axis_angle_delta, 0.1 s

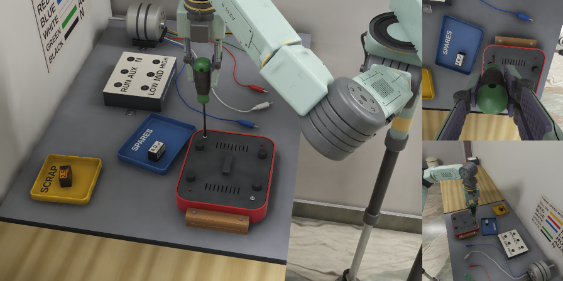R 599 -15 223, 0 -1 -100, -98 18 0, 31. Base. Camera 659 885 886, -6 -73 -68, -100 8 0

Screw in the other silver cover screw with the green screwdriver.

position: 0.1 -0.1 -0.3; rotation: 0.00 -0.02 -1.00 28.5; gripper: 0.1
base: 0.0 0.0 0.0
